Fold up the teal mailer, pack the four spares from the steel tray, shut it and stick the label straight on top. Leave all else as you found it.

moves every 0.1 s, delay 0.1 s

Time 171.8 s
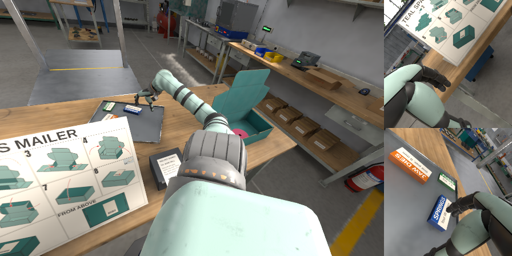C545 R456618397498600501410498543073t513498605i518582606m503585605e537590348 L400614187494598520526521406061t512498604i517424605m504423606e453567100 E424542

R492498503500519500500t500499500
R492498503500519500500i500501500
R493498503500519500500
R493498503500519500500e487503501
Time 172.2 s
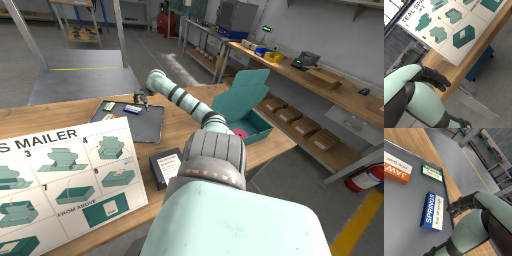C545 R452618399498600501426498567073t513497605i518582605m503583605e534590349 L400614187494598520526521406061t512498604i517424605m504423606e453567100 E424542

R492498503500519500500
R492498503500519500500
R492499503500519500500
R492499503500518500500
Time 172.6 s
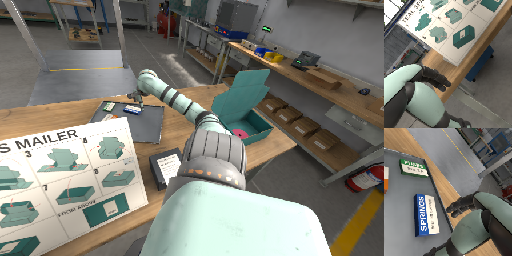C545 R448618401499600501449499586073t513497605i518582605m503583605e527591350 L400615187494598520526521406061t512498604i517424605m504423606e453567100 E424542

R492498502500518500500
R492498502501519500500
R492498503500519500500
R492498503500519500500
